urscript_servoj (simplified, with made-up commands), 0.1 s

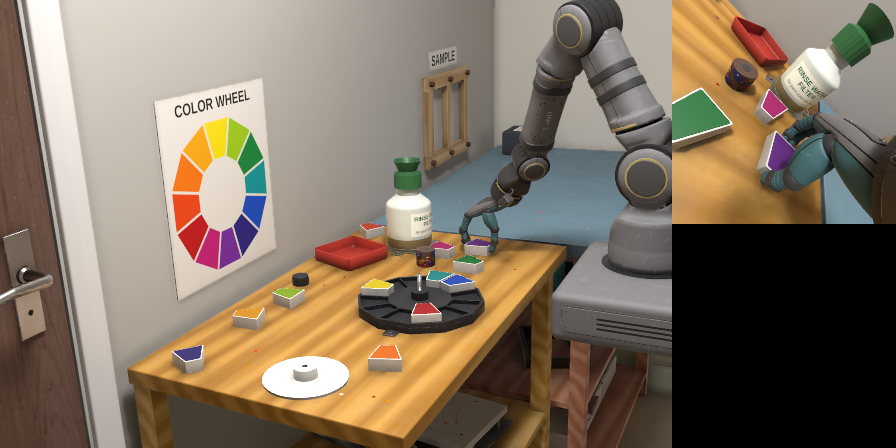R joints 5 21 -26 135 120 21 -130, 411 -154 18, 0 0 -100, 98 -21 0, 43, tips 13 12 104, 18 67 105, 3 68 105. Torso joints 532. Base. Camera -123 1344 552, 48 -83 -29, -87 -49 -6
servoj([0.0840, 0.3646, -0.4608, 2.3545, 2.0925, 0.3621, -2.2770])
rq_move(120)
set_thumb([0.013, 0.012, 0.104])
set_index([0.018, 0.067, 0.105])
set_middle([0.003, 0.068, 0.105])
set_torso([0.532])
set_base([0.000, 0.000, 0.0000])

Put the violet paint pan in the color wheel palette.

servoj([0.1137, 0.2798, -0.4402, 2.3742, 1.9087, 0.3589, -2.1916])
rq_move(166)
set_thumb([0.014, 0.031, 0.101])
set_index([0.017, 0.053, 0.103])
set_middle([0.003, 0.060, 0.104])
set_base([0.000, 0.000, -0.0003])
